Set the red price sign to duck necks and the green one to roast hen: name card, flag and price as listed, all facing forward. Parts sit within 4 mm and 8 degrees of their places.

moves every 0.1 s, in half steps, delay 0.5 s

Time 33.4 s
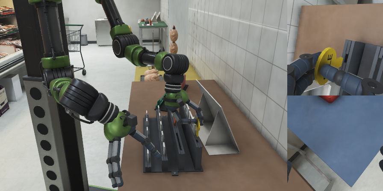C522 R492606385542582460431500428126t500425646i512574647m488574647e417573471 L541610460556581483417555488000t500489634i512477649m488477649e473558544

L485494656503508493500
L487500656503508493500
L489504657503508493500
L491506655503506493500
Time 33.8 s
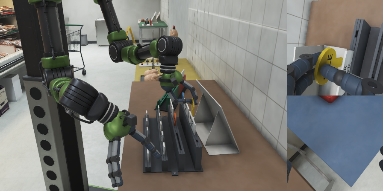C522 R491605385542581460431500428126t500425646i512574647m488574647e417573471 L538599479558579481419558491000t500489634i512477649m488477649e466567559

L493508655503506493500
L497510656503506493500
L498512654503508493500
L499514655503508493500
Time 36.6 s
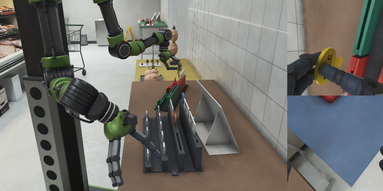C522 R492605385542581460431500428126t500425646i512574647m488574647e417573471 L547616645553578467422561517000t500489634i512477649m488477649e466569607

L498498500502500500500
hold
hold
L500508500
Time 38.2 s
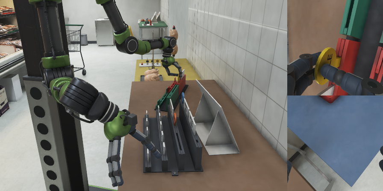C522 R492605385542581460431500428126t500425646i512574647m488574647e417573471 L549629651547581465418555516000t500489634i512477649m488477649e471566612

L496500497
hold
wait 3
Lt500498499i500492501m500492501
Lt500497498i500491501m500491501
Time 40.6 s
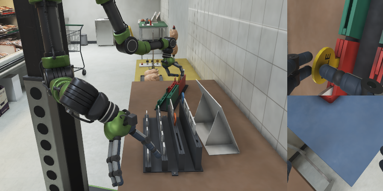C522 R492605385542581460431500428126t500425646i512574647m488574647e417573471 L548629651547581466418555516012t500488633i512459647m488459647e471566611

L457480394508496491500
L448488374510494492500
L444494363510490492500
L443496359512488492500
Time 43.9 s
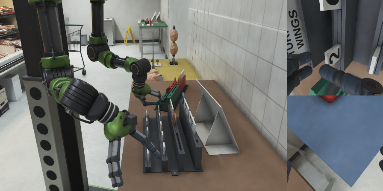C522 R492605385542581460431500428126t500425646i512574647m488574647e417573471 L508637548556581518417554511012t500488633i512459646m488459647e432573598

hold
hold
hold
L499500504
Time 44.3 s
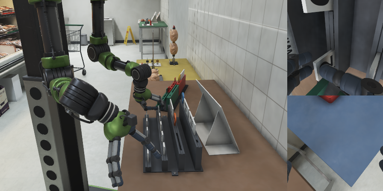C522 R491605385542581460431500428126t500425646i512574647m488574647e417573471 L509642548556581518417554511012t500488633i512459646m488459647e433573597

hold
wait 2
Li500508500m500508500
Li500505501m500505501
Li500504502m500504502
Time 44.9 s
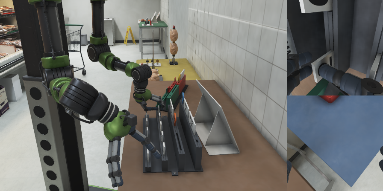C522 R491605385542581460431500428126t500425646i512574647m488574647e417573471 L509642548556581518417554511012t500488633i512459646m488459647e433573597

Li500504502m500504502
hold
Li500505501m500505501
Li500506500m500506500
Li500506500m500506500
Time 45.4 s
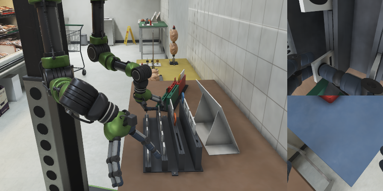C522 R491605385542581460431500428126t500425646i512574647m488574647e417573471 L509642549556581518417554511007t500488633i512464647m488464647e433573597

Li500506500m500507500
Li500506500m500506500
Li500506500m500507500
Li500507499m500507499
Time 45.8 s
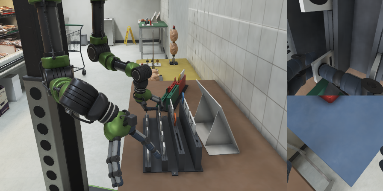C522 R491605385542581460431500428126t500425646i512574647m488574647e417573471 L509642549556581518417554511003t500488633i512468649m488468649e433573597

Li500507499m500507499
hold
L497490504
L497472504
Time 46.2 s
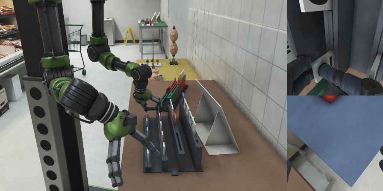C522 R491605385542581460431500428126t500425646i512574647m488574647e417573471 L509642549556581518417554511000t500488633i512474649m488475649e433573597

L500456508t500497498
L503444519
L510444547500502500500
L516448578
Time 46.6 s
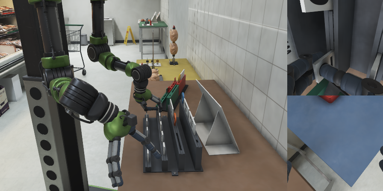C522 R491605385542581460431500428126t500425646i512574647m488574647e417573471 L509642549556581518417555511000t500489633i512476649m488477649e433573597

L522456610500504498500
L527466629500504498500
L529474640500506498500
L530482644500508500500
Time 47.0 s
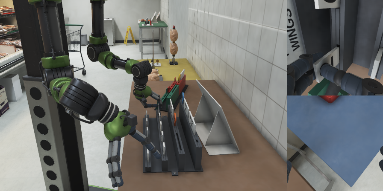C522 R492605385542581460431500428126t500425646i512574647m488574647e417573471 L509636550555581518417554511000t500489634i512477649m488477649e431573598

L532488644500508500500
L532494644502508498500
L534498647502510498500
L535502647502512498500
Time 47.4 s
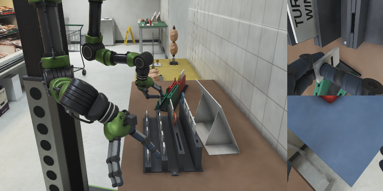C522 R491605385542581460431500428126t500425646i512574647m488574647e417573471 L513629566556581516417555512000t500489633i512477649m488477649e421571599

L535504647502512498500
L537506647502514498500
L537508647502514500500
L539508648502516500500
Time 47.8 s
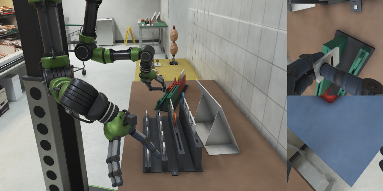C522 R491605385542581460431500428126t500425646i512574647m488574647e417573471 L518627589557581513418555516000t500489633i512477649m488477649e416570590

L539508648502514500500
L540508646502514498500
L540508646502514500500
L540508646502512500500
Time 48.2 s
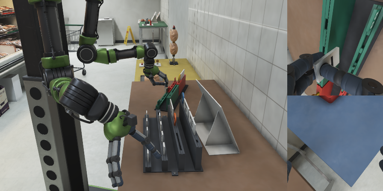C522 R491605385542581460431500428126t500425646i512574647m488574647e417573471 L524628611558581509419555522000t500489633i512477649m488477649e423572582

L540508646502510500500
L538510644502510500500
L538512644502508500500
L536516643500508500500
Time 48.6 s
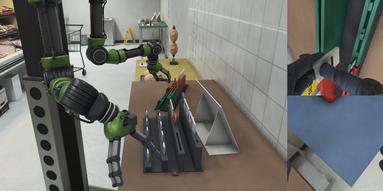C522 R492605385542581460431500428126t500425646i512574647m488574647e417573471 L530629634558581504422555529000t500489633i512477649m488477649e438574585

L535522641500506500500
L533530638
L528538619502504500500
L521544594
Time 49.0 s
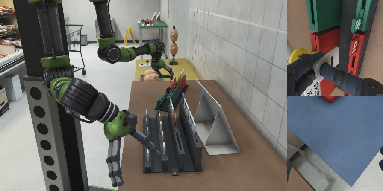C522 R492605385542581460431500428126t500425646i512574647m488574647e417573471 L536631657558581500424555534000t500489633i512477649m488477649e453573596

L513542559
L506528532
hold
hold
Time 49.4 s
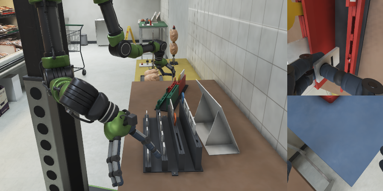C522 R492605385542581460431500428126t500425646i512574647m488574647e417573471 L542635679558581498425555537000t500489633i512477649m488477649e466567613

hold
hold
hold
hold
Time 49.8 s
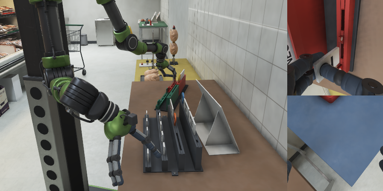C522 R492605385542581460431500428126t500425646i512574647m488574647e417573471 L545642689558581498425555538000t500489633i512477649m488477649e471563620

hold
L498498498
hold
hold
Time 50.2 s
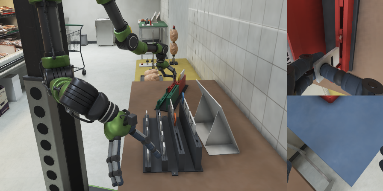C522 R492605385542581460431500428126t500425646i512574647m488574647e417573471 L545642689558581498425554538000t500489633i512477649m488477649e471563620

L499506496501500496500
L499514496503502494500
L497524495
L496526497
L498526498
L498526500
L498518500
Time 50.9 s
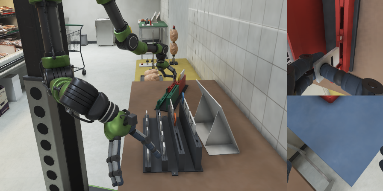C522 R492605385542581460431500428126t500425646i512574647m488574647e417573471 L545643689559581498426555538000t500489633i512477649m488477649e471563620

L498510500
hold
hold
hold
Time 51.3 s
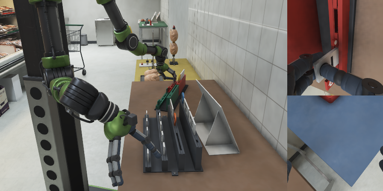C522 R492605385542581460431500428126t500425646i512574647m488574647e417573471 L545647688560580499427555539000t500489633i512477649m488477649e471563621

Lt500498499i500492501m500492501
Li500491501m500491501
Lt500497499i500490501m500491501
Lt500499500i500494500m500494500
Lt500501501i500496499m500496499
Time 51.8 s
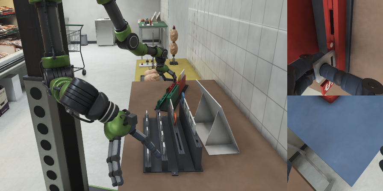C522 R492605385542581460431500428126t500425646i512574647m488574647e417573471 L545649688560580499427556539000t500489633i512477649m488477649e472563621

Li500496499m500496499
Li500496498m500496498
Lt500501500i500496498m500496498
Li500496498m500496498
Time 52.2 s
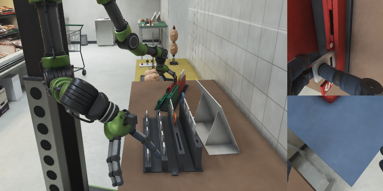C522 R492605385542581460431500428126t500425646i512574647m488574647e417573471 L545649688560580499427555539002t500487632i512468650m488468650e472563621

Li500496499m500496499
Li500497499m500497499
Lm500498499
hold
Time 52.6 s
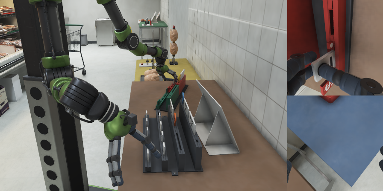C522 R492605385542581460431500428126t500425646i512574647m488574647e417573471 L545649688560580499427555539007t500488633i512463649m488464649e472563621

hold
L494478501
L490456500
L485432491
L482418474
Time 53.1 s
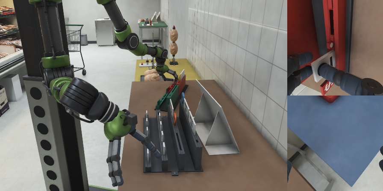C522 R492605385542581460431500428126t500425646i512574647m488574647e417573471 L545649688560580499427555539012t500488633i512459647m488459647e472563621

L477418441498498500500
L471424405
L466440376496498499500
L463452361496496499500
L462464355494496499500
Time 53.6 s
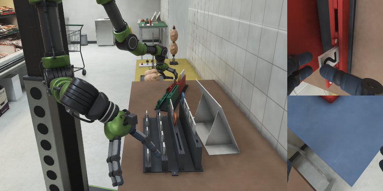C522 R492605385542581460431500428126t500425646i512574647m488574647e417573471 L544642688560580499427555539012t500488633i512459647m488459647e468565617

L463472353494496499500
L465480353494496499500
L465484351494496499500
L465488351494496499500
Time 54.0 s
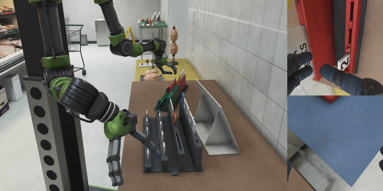C522 R492605385542581460431500428126t500425646i512574647m488574647e417573471 L540631674560580499426556538012t500488633i512459647m488459647e458571603

L465490351492494500500
L467492351492494500500
L469494352492494500500
L471496352492494500500
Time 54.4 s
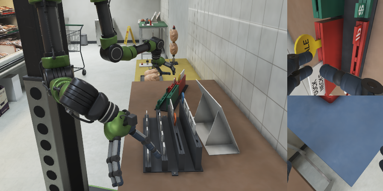C522 R492605385542581460431500428126t500425646i512574647m488574647e417573471 L535626651560580499425557535012t500488633i512459647m488459647e445574590

L471496352492494500500
L473498350489492502500
L475498351489492502500
L477498351487492502500
